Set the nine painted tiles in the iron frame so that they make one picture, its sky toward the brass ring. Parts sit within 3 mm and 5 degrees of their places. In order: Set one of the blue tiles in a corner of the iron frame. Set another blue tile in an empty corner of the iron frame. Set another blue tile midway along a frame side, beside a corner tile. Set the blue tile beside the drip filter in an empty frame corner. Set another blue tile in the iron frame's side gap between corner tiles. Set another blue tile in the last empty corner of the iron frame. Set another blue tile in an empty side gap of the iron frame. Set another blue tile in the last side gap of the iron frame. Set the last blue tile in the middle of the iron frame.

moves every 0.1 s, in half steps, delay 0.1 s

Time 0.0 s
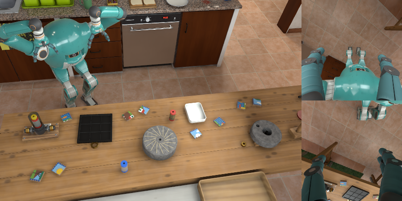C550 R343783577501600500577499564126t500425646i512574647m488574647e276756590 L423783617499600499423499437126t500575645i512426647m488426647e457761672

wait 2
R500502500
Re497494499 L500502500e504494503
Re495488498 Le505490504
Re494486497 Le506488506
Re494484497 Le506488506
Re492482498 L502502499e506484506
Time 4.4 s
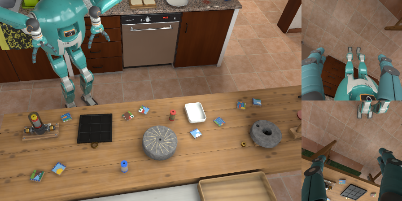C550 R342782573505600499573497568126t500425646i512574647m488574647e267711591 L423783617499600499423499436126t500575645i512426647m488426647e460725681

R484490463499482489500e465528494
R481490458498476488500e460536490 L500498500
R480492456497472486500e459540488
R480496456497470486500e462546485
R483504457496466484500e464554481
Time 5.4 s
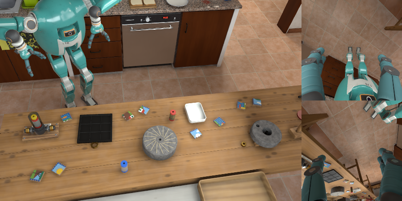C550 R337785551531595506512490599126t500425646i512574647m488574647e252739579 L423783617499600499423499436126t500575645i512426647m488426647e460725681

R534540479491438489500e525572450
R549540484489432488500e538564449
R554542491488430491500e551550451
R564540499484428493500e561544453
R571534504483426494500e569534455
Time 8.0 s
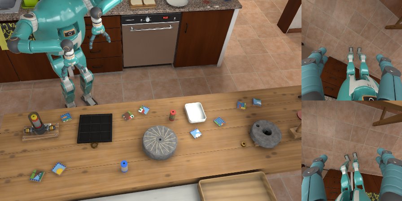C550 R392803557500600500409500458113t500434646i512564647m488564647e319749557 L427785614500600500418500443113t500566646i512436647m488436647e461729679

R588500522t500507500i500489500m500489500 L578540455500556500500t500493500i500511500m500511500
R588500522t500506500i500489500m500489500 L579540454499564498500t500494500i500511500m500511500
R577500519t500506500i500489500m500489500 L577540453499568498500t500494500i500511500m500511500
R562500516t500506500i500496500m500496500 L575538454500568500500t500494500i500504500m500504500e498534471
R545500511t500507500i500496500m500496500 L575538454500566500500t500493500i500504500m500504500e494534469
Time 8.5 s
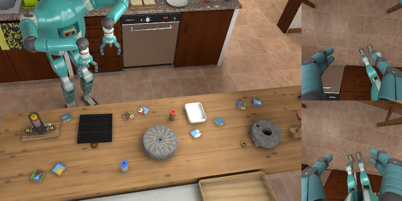C550 R413803563499600500409500458086t500445646i512549647m488549647e341750564 L448796602500600500400500495087t500555646i512451647m488451647e463740673

R530498509t500499500i500499500m500499500 L573536455499562498500t500499500i500501500m500501500e491534468
R514498504t500501500i500495500m500495500 L565534460499550498500t500499500i500505500m500505500e489532467
R503500501t500503500i500499500m500499500 L557530466500538500500t500499500i500501500m500501500e486528467
R500500500t500502500 L541520475500526500500
Rt500505500i500497500m500497500 L527514483499514498500t500494500i500503500m500503500
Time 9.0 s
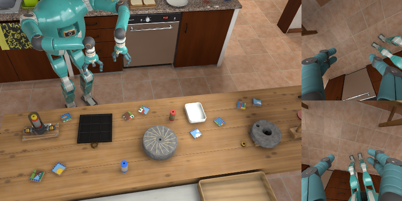C550 R419803564500600500409500458078t500450646i512545647m488545647e344750566 L466805591499600501408499540080t500551646i512455647m488455647e459748664

Rt500503500i500501500m500501500 L513506490499506498500t500496500i500499500m500499500
Rt500503500i500498500m500498500 Li500502500m500502500
Rt500501500i500501500m500502500 Li500498500m500498500
Ri500501500m500501500 Li500499500m500499500
hold
B503501500
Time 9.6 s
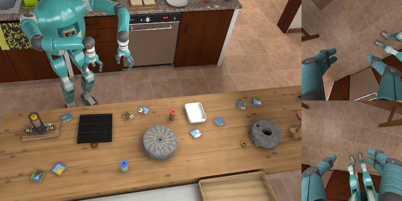C550 R419803564500600500409500458075t500453646i512545647m488545647e344750566 L468806589500600500410500544076t500547646i512455647m488455647e459749663

B507502501
B513504502
B518506503
B523507503
B528509504
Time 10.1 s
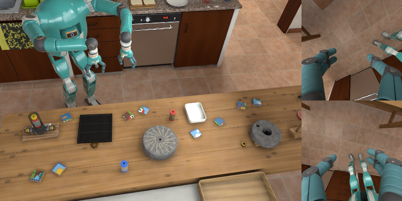C550 R426803561500600500409500458075t500453646i512545647m488545647e352750562 L476806586500600500410500543076t500547646i512455647m488455647e466749659

L502500499 B533511505
B538512505
B542513506
B546515506
B550516507
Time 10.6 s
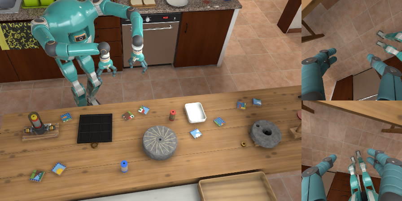C550 R448803550500600500410500456075t500453646i512545647m488545647e373750550 L496806577500600500409500541076t500547646i512455647m488455647e485749650

B554517508
B557518508
B560519508
B562520509
B565521509
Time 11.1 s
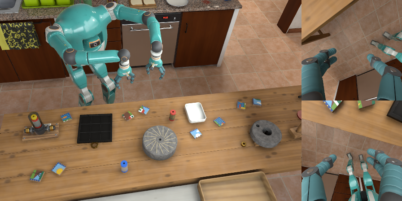C550 R480803536500600500412500453075t500453646i512545647m488545647e406750534 L528806564500600500408500539076t500547646i512455647m488455647e514749637

B567521509
B568522510
B569523510
B570523510
B571522510
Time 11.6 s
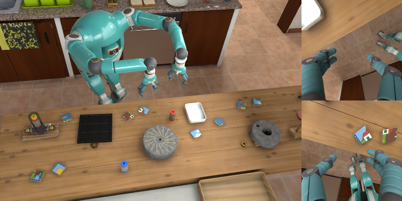C550 R519803521500600500414500450075t500453646i512545647m488545647e444750516 L566806550500600500406500535076t500547646i512455647m488455647e549749622

B571522510
B570523510
B568523510
B567522510
B566521509
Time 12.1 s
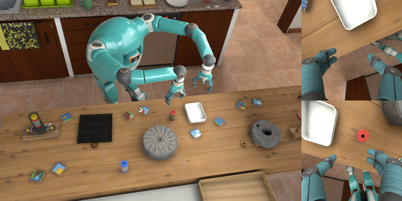C550 R555803508500600500415500447075t500453646i512545647m488545647e477750502 L601806539500600500405500532076t500547646i512455647m488455647e578749612

B565520509
B562520509
B559519508
B556518507
B553517507
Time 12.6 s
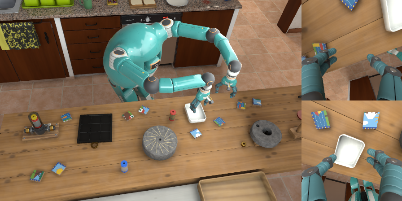C550 R591803496500600500417500444075t500453646i512545647m488545647e514750487 L636806528500600500404500529076t500547646i512455647m488455647e611749600

B549515507
B545514507
B541513506
B536512505
B531510504
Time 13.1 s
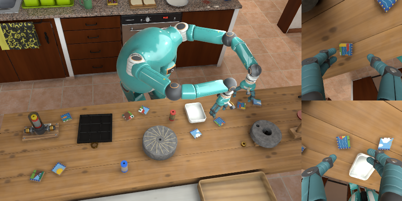C550 R620803487500600500419500442075t500453646i512545647m488545647e546750475 L664806521500600500404500526076t500547646i512455647m488455647e640749591

B527508504
B522507503
B517505503
B512504502
B506502501
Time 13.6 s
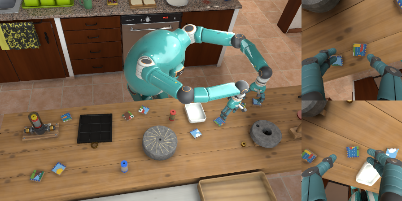C550 R631803484500600500419500441075t500453646i512545647m488545647e557750472 L675807518500600500403500525076t500547646i512455647m488455647e650749589

hold
hold
hold
hold
hold
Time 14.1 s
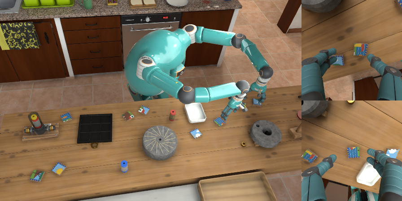C550 R632803484500600500419500441075t500453646i512545647m488545647e559750471 L675806518500600500403500525076t500547646i512455647m488455647e651749588

R494514506 L512506509
R486528512 L525512520500498500500
R481548520500498500500 L544522533500496500500
R479560523 L557530544500496500500
R477564524 L565536551500494500500
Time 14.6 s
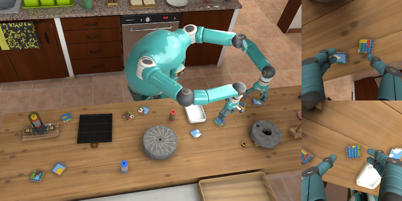C550 R628813488500600500420500440075t500453646i512545647m488545647e556755468 L684811525500600500403500523076t500547646i512455647m488455647e654751592

R479554521500498500500 L562538550500494500500
R486542512 L553538542500496500500
R492530507 L541536532500496500500
R498520501 L525532520
R500514500 L512528509
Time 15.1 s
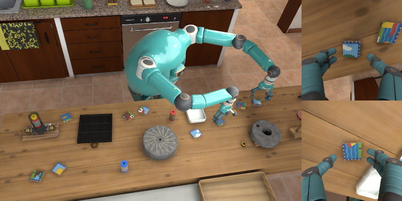C550 R625823491500600500420500440075t500453646i512545647m488545647e555760466 L697821535500600500402500519076t500547646i512455647m488455647e656757597

R500508500 L504522503
R500504500 L500514500
R500502500 L499506498
L499504498
hold
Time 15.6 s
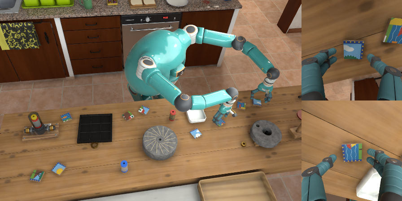C550 R625824491500600500420500440075t500453646i512545647m488545647e555760467 L697824535500600500402500519076t500547646i512455647m488455647e656759597

hold
hold
R498510501t500504500i500495500m500495500 L493510495t500496500i500505500m500505500
R498522501 L488520491500498500500
R498528501t500504500i500495500m500495500 L491524491
R500524500t500504500i500495500m500495500 L496522497t500496500i500505500m500505500
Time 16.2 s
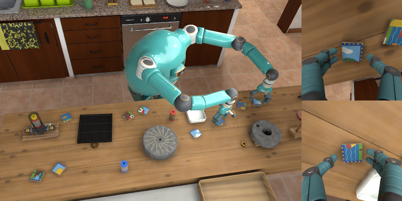C550 R625827491500600500420500440068t500456646i512542647m488542647e555762466 L696827534500600500402500518069t500544646i512458647m488458647e656761596

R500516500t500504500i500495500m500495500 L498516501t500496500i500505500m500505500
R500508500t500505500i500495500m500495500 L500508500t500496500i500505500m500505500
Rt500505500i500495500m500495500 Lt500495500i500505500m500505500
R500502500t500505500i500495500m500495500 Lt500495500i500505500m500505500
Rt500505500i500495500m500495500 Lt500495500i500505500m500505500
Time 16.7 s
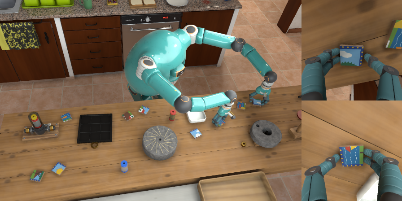C550 R625830491500600500420500440056t500463646i512535647m488536647e555763466 L696830534500600500402500518056t500538646i512465647m488465647e656762596

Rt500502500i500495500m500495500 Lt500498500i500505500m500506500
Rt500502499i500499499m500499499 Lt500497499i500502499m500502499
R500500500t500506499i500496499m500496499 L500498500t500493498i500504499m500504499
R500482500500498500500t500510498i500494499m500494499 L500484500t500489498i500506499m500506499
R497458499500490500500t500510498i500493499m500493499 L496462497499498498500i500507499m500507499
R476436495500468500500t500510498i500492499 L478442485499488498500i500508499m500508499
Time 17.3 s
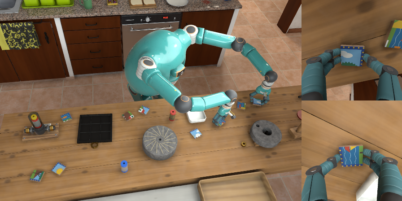C550 R625828491500600500421500438052t500465646i512534647m488534646e555763466 L696828534500600500402500518052t500535645i512466647m488467647e656761596

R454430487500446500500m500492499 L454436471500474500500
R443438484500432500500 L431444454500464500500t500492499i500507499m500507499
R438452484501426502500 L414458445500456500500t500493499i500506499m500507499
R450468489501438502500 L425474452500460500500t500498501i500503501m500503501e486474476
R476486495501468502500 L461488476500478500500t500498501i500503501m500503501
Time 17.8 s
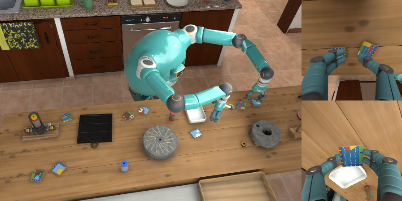C550 R611812487500600500470500405051t500465645i512534647m488534646e542754459 L678813522501600500401501486028t500522644i512477646m488478646e654751592

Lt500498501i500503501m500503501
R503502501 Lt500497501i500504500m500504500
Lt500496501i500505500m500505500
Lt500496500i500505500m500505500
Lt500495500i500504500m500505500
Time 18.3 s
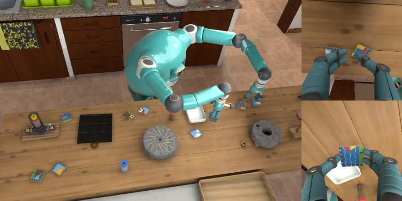C550 R610811487499600500473500404051t500465645i512534647m488534646e541754459 L677813522500600500401500483019t500518646i512483646m488483647e653751592

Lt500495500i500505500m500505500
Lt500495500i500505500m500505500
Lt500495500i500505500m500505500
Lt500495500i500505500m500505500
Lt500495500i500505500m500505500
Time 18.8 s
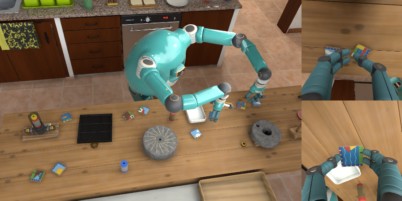C550 R610811487499600500473500404051t500465645i512534647m488534646e541754459 L677813522500600500401500483004t500511646i512490647m488490647e653751592

R498500501500498500500 Lt500505500i500496500m500495500
R498496505500494500500 L505502504t500515500i500486500m500485500
R498494513500486500500 L511504508t500523500i500478500m500479500
R496492523500476500500 L518506513500502500500t500526500i500476500m500473500
R496490525500468500500 L526508518500506500500t500524500i500475500m500474500
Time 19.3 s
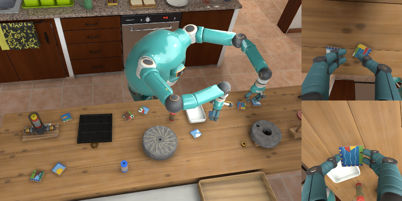C550 R610810490499600500483500401051t500465645i512534647m488534646e542753459 L679814523500600500401500484043t500531646i512472647m488472647e654751593

R496488523502466499500 L532512521500508500500
R496490523502464499500 L537514525500508500500
R496492521500462500500 L537514525500508500500
R497490520500464500500 L536516524500508500500
R497490520500464500500 L532516521500508500500i500499500
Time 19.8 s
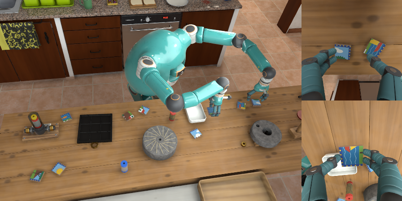C550 R609808496500600500517500401051t500465645i512534647m488534646e543753460 L688817530500600500400500491075t500547646i512455647m488454647e655754596

R496492518500462500500 L529516518500506500500
R496494518500462500500 L521516513500504500500
R496492518500464500500 L515518510
R496492518500464500500 L507516505500502500500
R496492518500464500500 L501514502
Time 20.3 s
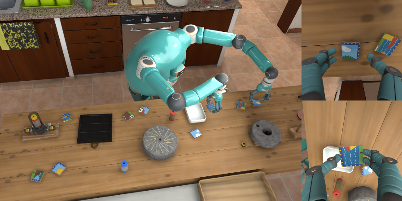C550 R608805501500600500550500413051t500465645i512534647m488534646e545753461 L693822533500600500400500495076t500547646i512454647m488454647e656757597

R497492520500464500500 L500512500
R496490521500464500500 L500510500
R496490523501462502500 L500508500
R496490523501464502500e508492507
R496492523500468500500e508490507
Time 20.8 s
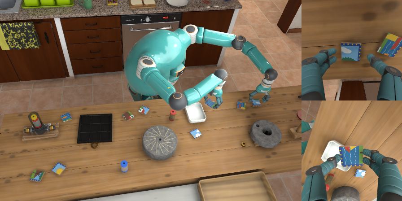C550 R607803507500600500577501436051t500465645i512534647m488534646e547752462 L693824533500600500400500495076t500547646i512454647m488454647e656758597

R496492521500474500500 L500500500
R495494516500480500500
R498492513500486500500
R499496507
hold
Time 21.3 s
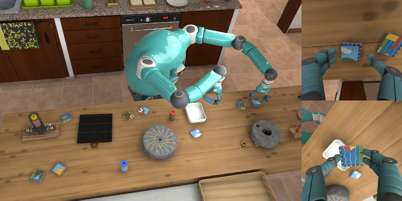C550 R606801511500600500586500450051t500465645i512534647m488534646e549751464 L693824533500600500400500495076t500547646i512454647m488454647e656758597

hold
R489498488 L500510500t500496500i500504500m500504500
R475494475 L503520501500502500500i500505500m500505500
R458490457 L501526502t500496500i500505500
R447486442 L500524500t500496500i500505500m500505500
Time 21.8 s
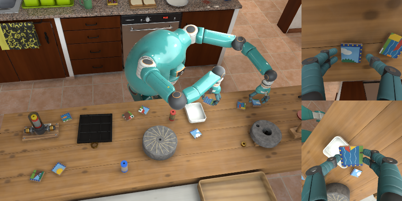C550 R601800506500600500586500449051t500465645i512534647m488534646e542750460 L694828533500600500400500496068t500543646i512459647m488458647e656760596

R438484434 L500516500t500496500i500505500m500505500
R434484431 L500508500t500495500i500505500m500505500
R434484431500500500500 Lt500495500i500505500m500505500
R438486434e411484483 Lt500495500i500505500m500505500
R447488442e421486489 Lt500495500i500505500m500505500
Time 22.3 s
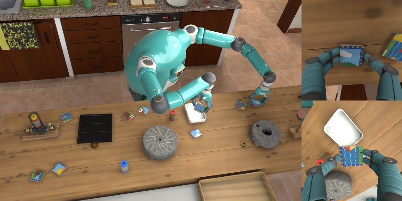C550 R584796487500600500586500449051t500465645i512534647m488534646e518748452 L694830533500600500400500496055t500537646i512465647m488465647e656761596

R456488454 Lt500495500i500505500m500505500
R467492466 Lt500498500i500501500m500501500
R477494476 L500500500t500494499i500504499m500503499
R490496487 L500484500t500491498i500506499m500506499
R498498497 L496464497500498500500t500490498i500507499m500507499
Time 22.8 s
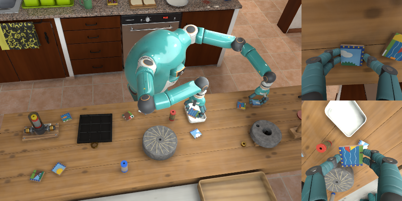C550 R576794479500600500586500449051t500465645i512534647m488534646e507747451 L694829533500600500400500496052t500536646i512466647m488466647e656761596

L480444484500490500500t500490498i500508499m500508499
L456436470500480500500
L436444458502472499500
L425458452502466499500
L423470449500464500500
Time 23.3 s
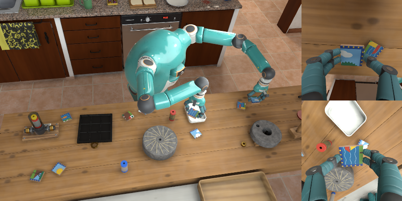C550 R576794479500600500586500449051t500465645i512534647m488534646e507747451 L681815525500600501403500476052t500535646i512466647m488467647e654753593

L426476449498464501500
L427482451500464500500e481478465
L429484455500464500500
L431486454500464500500
L431488454498464501500
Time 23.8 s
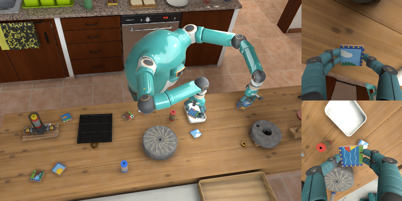C550 R576794479500600500586500449051t500465645i512534647m488534646e507747451 L661810512500600501416500445052t500535646i512466647m488467647e649748584

L427486451498464501500
L424484450499464498500
L421484448499464498500
L421486448500466500500
L428486453500472500500
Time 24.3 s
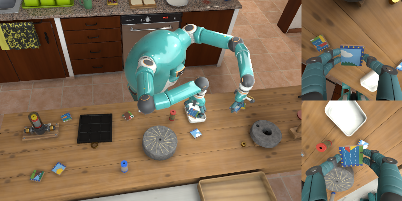C550 R576794479500600500586500449051t500465645i512534647m488534646e507747451 L640806498500600500439500421052t500535646i512466647m488467647e640745572

L439488461500478500500
L456490470498486501500
R500500500 L470494478498492501500
L485496490
hold
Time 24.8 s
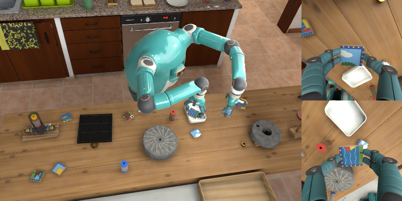C550 R576794479500600500586500449051t500465645i512534647m488534646e507747451 L629804490500600500449500414052t500535646i512466647m488467647e633744565

L500500500
L500500500
hold
B499498497
B497495491
B495491484
B493486477
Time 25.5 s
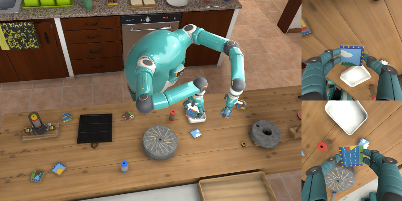C550 R571794477500600500585500447051t500465645i512534647m488534646e501747451 L625804487499600500447500415052t500535646i512466647m488467647e631744561

B491482471
B489480466
B487477460
B485474455
B483471451
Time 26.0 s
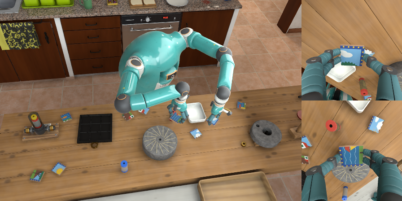C550 R547794468500600500578500437051t500465645i512534647m488534646e479747451 L602804472499600500437500422052t500535646i512466647m488467647e618744547

B482469447
B481467443
B480465440
B479464438
B478464437
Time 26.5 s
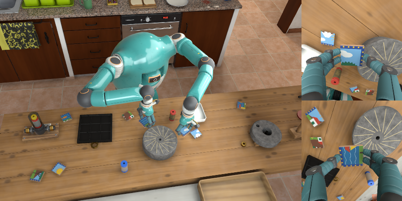C550 R496794460500600500561500421051t500465645i512534647m488534646e422747461 L550804451500600500421500439052t500535646i512466647m488467647e582744519

B478463436
B478463436
B478463436
B479464438
B480465440
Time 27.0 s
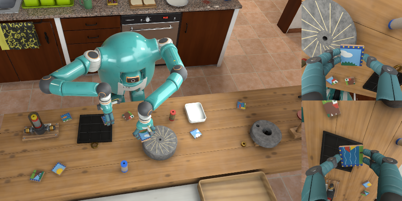C550 R449794464500600500542500409051t500465645i512534647m488534646e382747478 L500804444500600500409500458052t500535646i512466647m488467647e549744504

B480467442
B481469446
B483471449
B485473454
B487476459
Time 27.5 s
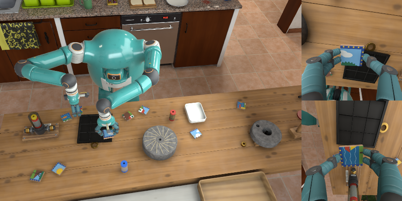C550 R403794479500600500521500402051t500465645i512534647m488534646e336747511 L448804448500600500402500479052t500535646i512466647m488467647e505744495

B488479464
B490482469
B492485476
B495489483
B497494489
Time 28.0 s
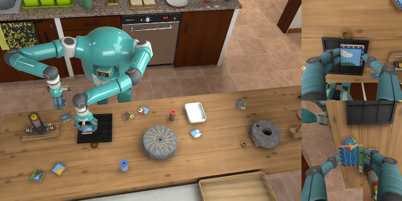C550 R382794490500600500511500401051t500465645i512534647m488534646e320747528 L424804453500600500401500490052t500535646i512466647m488467647e486744494

B499498495
hold
hold
hold
hold
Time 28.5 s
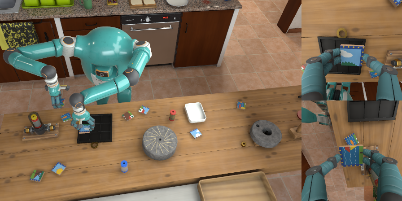C550 R381794490500600500510500400051t500465645i512534647m488534646e319747530 L422804454500600500400500491052t500535646i512466647m488467647e485744494

hold
hold
R482500501 L497512502
R466498501500502500500 L491526505
R462498501500504500500 L486544508
R466498501 L484554509499502498500
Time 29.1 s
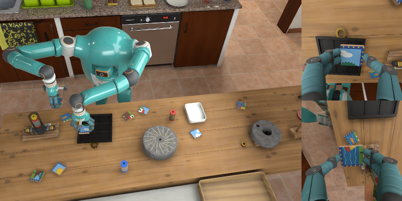C550 R376794490500600500509500400051t500465645i512534647m488534646e316747534 L421807454500600500400500491052t500535646i512466647m488467647e483747494

R479500500 L487556510
L489548509
L493538504
L495526503
L498518501
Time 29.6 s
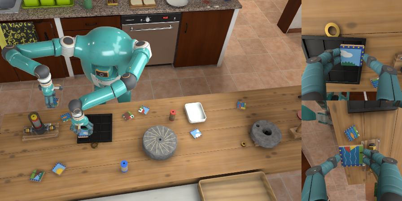C550 R373794490500600500508500400051t500465645i512534647m488534646e315747536 L418820456501600500400501491052t500535646i512466647m488467647e481753493

L500512500
L500508500
hold
hold
L502500499
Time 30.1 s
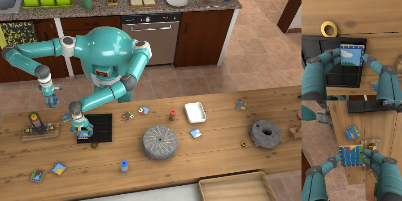C550 R373794490500600500508500400051t500465645i512534647m488534646e315747536 L418823456500600500400500491052t500535646i512466647m488467647e481754493

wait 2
L500504500
L500508500
L502510499
L502510499
L500510500
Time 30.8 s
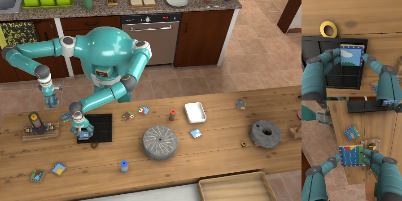C550 R373794490500600500508500400051t500465645i512534647m488534646e315747536 L418825456500600500400500491052t500535646i512466647m488467647e481756493

L498508501
hold
L500502500
hold
hold
